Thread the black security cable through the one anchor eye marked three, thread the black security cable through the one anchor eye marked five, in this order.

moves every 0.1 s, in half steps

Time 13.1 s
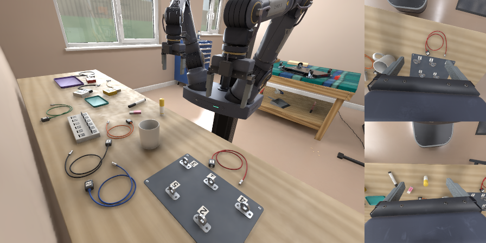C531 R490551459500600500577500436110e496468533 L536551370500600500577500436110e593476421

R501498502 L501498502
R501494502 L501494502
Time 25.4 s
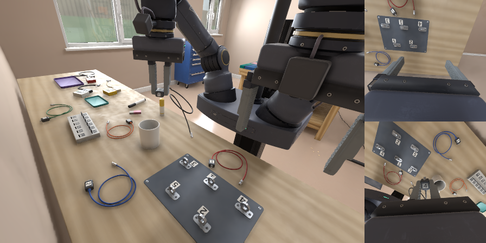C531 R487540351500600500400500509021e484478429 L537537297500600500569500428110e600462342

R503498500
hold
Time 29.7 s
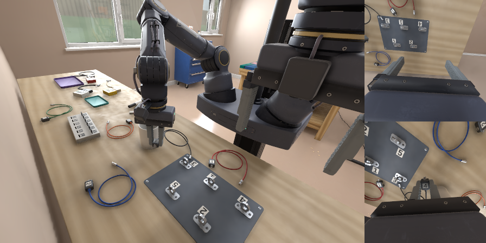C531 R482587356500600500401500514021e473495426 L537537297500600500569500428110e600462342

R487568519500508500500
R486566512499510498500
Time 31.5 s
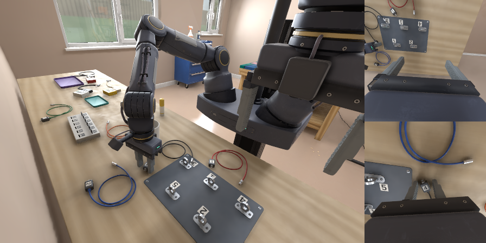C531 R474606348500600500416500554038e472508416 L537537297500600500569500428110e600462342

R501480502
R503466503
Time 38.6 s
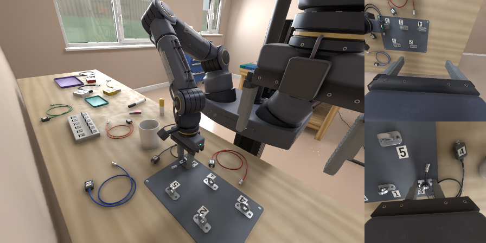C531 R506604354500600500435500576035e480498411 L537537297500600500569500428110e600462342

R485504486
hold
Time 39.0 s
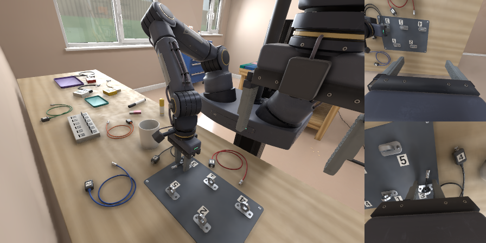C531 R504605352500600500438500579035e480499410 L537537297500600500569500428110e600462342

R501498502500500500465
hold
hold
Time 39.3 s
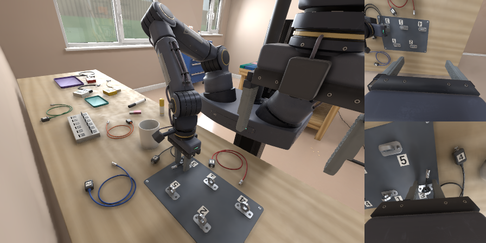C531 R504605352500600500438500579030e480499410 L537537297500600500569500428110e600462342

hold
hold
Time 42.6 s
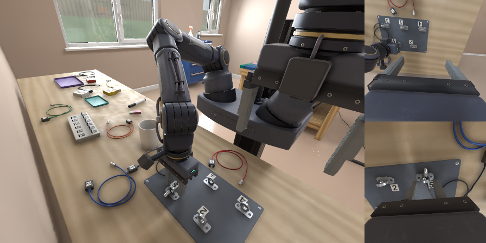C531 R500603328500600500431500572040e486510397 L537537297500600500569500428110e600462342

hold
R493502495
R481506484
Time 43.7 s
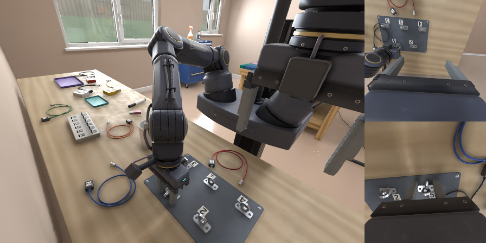C531 R494605323500600499430501572032e487515395 L537537297500600500569500428110e600462342

hold
hold
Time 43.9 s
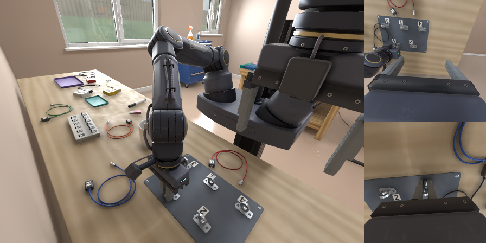C531 R494605323500600499431500572008e487515395 L537537297500600500569500428110e600462342

hold
hold
hold
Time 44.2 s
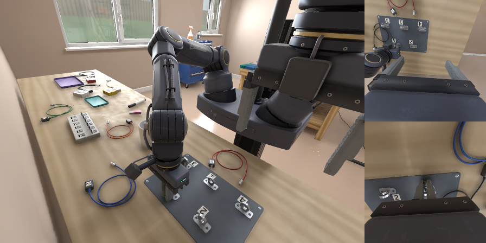C531 R494605323500600499431500572007e487515395 L537537297500600500569500428110e600462342

R480498483
R460498463
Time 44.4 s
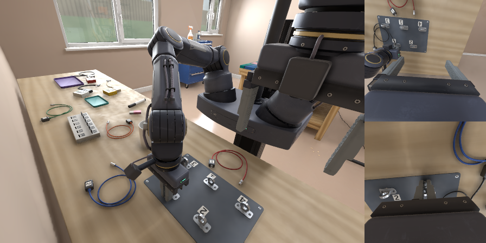C531 R493605321500600499430500572007e487516394 L537537297500600500569500428110e600462342

R451500452
R454498455
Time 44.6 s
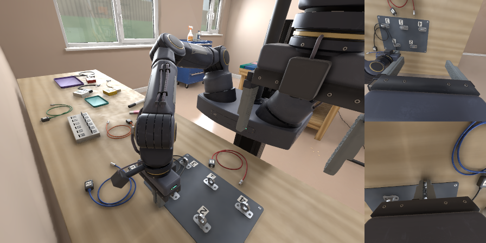C531 R488605316501600500431500572007e490521391 L537537297500600500569500428110e600462342

R471498472
R488498489
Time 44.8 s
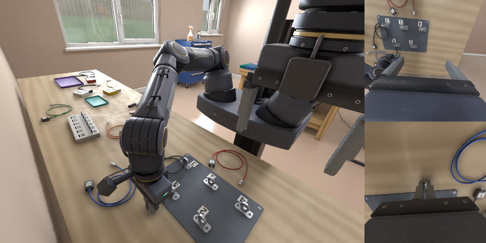C531 R484605313501600500431500572007e493525388 L537537297500600500569500428110e600462342

hold
hold
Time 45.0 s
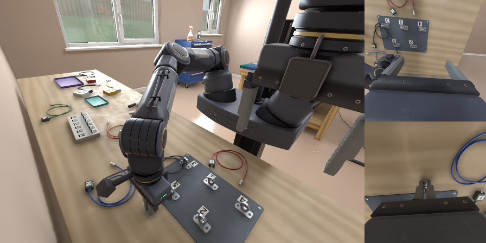C531 R484605313500600499430500572007e493525388 L537537297500600500569500428110e600462342

hold
R498498501500500500537
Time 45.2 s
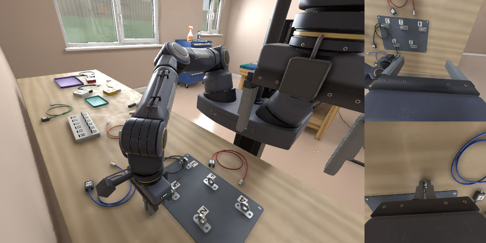C531 R484605313500600499431500572007e493525388 L537537297500600500569500428110e600462342

hold
hold
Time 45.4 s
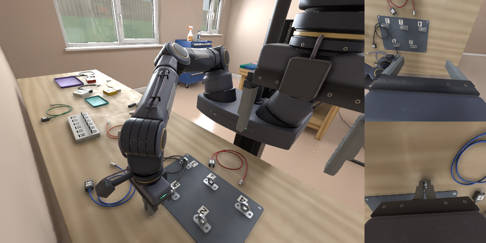C531 R484605312500600500430500572007e493525388 L537537297500600500569500428110e600462342

hold
hold
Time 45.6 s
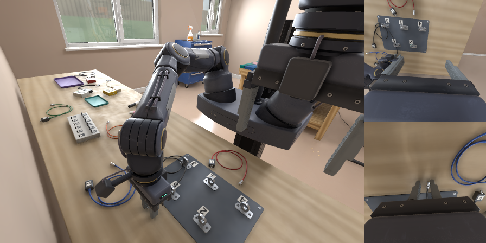C531 R484605312500600500431500572032e493525388 L537537297500600500569500428110e600462342

hold
R501498504
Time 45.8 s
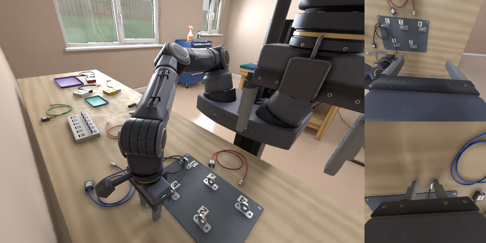C531 R484605312500600500430500572044e493525388 L537537297500600500569500428110e600462342

hold
R500496503
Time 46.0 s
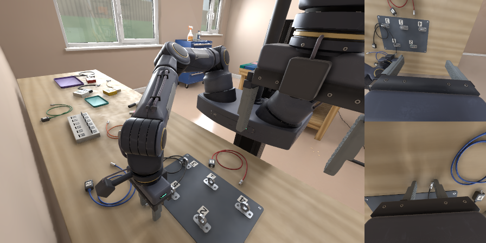C531 R484605312500600500430500572044e493525388 L537537297500600500569500428110e600462342

R500486503
R500474503
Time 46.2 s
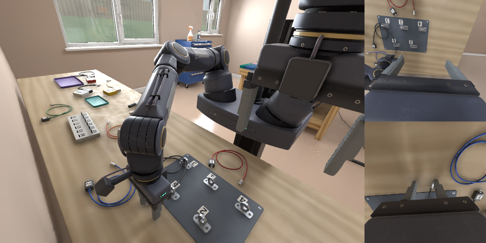C531 R484604312500600500430500572044e493525388 L537537297500600500569500428110e600462342

R501462504
R502452509500500500505
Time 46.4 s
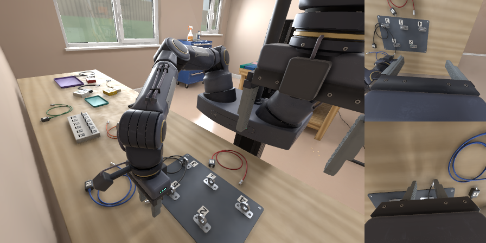C531 R484600313500600499431500572044e493523389 L537537297500600500569500428110e600462342

R506436519e483462520
R510424531500500500516
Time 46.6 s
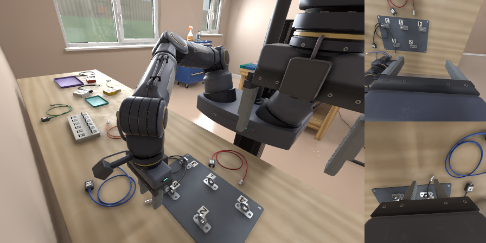C531 R485593314500600499431500572047e491518391 L537537297500600500569500428110e600462342

R515418548
R520418557500500500513
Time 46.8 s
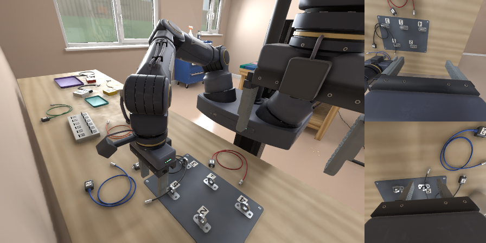C531 R486584320500600499431500572067e488511395 L537537297500600500569500428110e600462342

R517430554
R515440545502500499503
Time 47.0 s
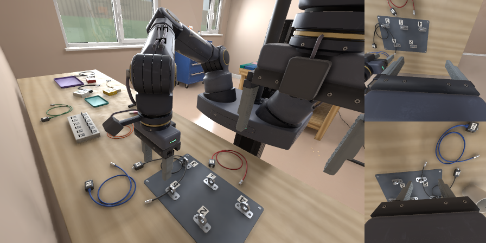C531 R488577325499600499430500572070e486503401 L537537297500600500569500428110e600462342

R511458535
R510472523
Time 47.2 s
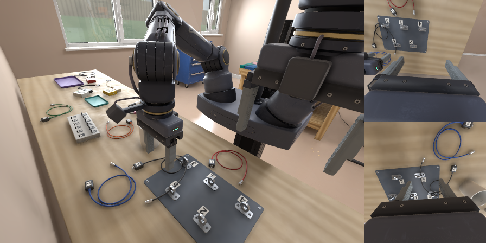C531 R489574328500600499430500572070e485499404 L537537297500600500569500428110e600462342

R506486513
R502494506
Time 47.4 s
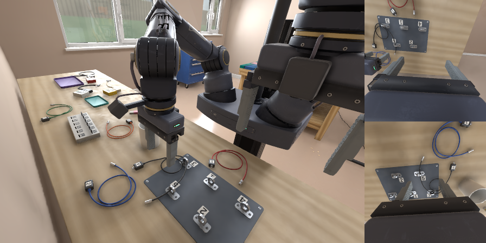C531 R489572329500600500430500572070e485498406 L537537297500600500569500428110e600462342

hold
hold
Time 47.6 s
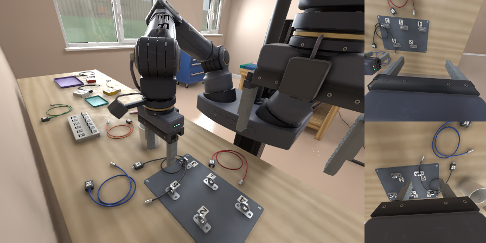C531 R489572329500600500430500572070e485498406 L537537297500600500569500428110e600462342

hold
hold
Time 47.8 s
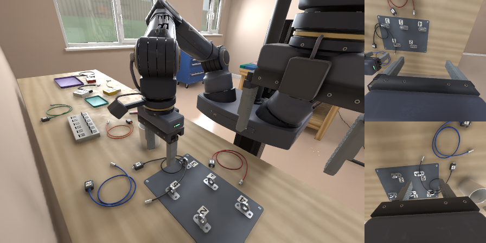C531 R489573329500600500430500572070e485498406 L537537297500600500569500428110e600462342

hold
hold
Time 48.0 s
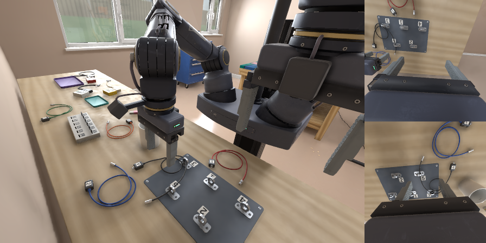C531 R489573329500600500430500572070e485498406 L537537297500600500569500428110e600462342

hold
hold
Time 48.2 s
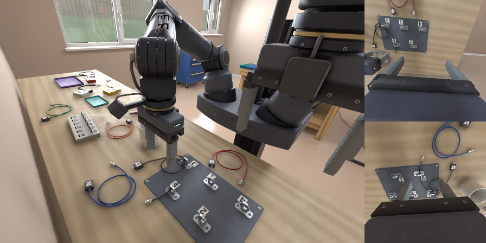C531 R489573328500600500430500572070e485498406 L537537297500600500569500428110e600462342

done
